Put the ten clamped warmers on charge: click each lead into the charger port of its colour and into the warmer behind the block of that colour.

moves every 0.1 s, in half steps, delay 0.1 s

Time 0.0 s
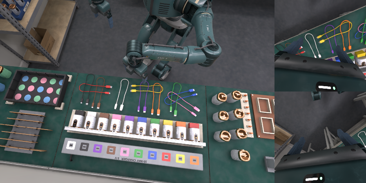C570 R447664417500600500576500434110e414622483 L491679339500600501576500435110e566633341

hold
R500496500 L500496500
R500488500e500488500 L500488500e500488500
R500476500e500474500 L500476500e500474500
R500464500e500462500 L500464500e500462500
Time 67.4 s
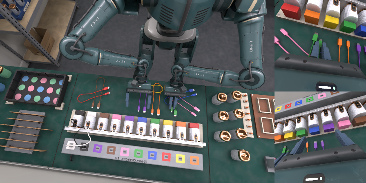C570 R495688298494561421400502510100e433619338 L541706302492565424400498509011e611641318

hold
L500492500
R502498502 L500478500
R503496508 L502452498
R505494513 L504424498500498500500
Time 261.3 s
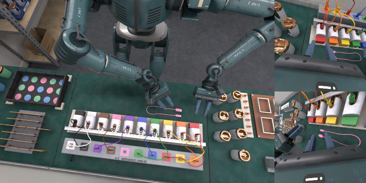C570 R536685299564566461424545452029e446598321 L573686289484560422402499520034e630608370

R525526507451424521500 L518504498502494498500
R521528508456432517500 L518508498502494498500
R513526506466450512500 L518504498500494500500
R506524503477468507500 L518504500500496500500
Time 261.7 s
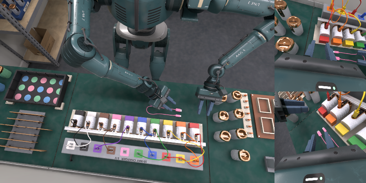C570 R541690300572564474458511410029e449603321 L576687289487561422401499516034e630608370

R502518502488482503500 L518504500502496500500
R502512500494492501500 L518504500502494500500
R500508498 L516504498
R500506500500500500500 L514504500502496498500
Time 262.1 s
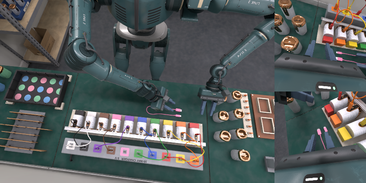C570 R542694300574564478469502405029e448607321 L580687289490562422401499512034e630607371

R500504500 L510504499
R500502500 L506502499500498500500
hold
L502500500
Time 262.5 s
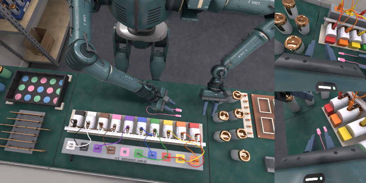C570 R542695300574564478469502405029e448607321 L582688288491562422401499511034e630607372

R500500500
hold
R502502500500500500495
R512510499
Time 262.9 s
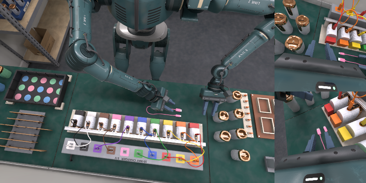C570 R542695300574564478469502405025e448608321 L582688288491562422401499510034e630607372

R524520499
R538532498
R545540497
R534536498
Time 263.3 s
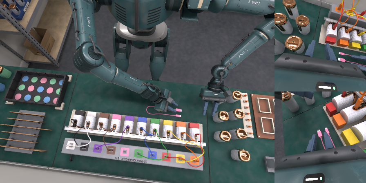C570 R549701300574564478469502405024e455615323 L582688288491562422401499510034e630607372

R518528500
R508520499
R502514500
R500506500
